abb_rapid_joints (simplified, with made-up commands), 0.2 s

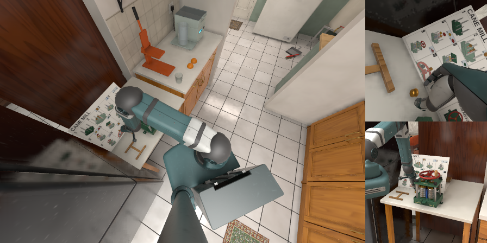R joints -45 66 99 -25 -22, 466 406 48, 22 -10 -97, 47 88 2, 25, tips 15 19 124, 15 75 125, 6 43 74. Torso joints 858. Base. Camera -2 151 929, 41 -15 -90, -35 -94 0
MoveAbsJ [-44.8,66.0,99.2,-25.4,-22.0], v10, fine, tool0;
g_MoveTo 25.1;
Set_thumb [15.3,19.1,124.4];
Set_index [15.2,74.8,125.2];
Set_middle [6.5,43.5,74.2];
Set_torso [858.3];
Set_base [0.0,0.0,0.0];

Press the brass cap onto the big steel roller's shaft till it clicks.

MoveAbsJ [-44.8,67.3,98.2,-25.7,-22.0], v40, fine, tool0;
g_MoveTo 22.9;
Set_thumb [15.3,22.6,123.9];
Set_index [15.2,72.2,124.7];
Set_middle [6.5,43.5,74.3];
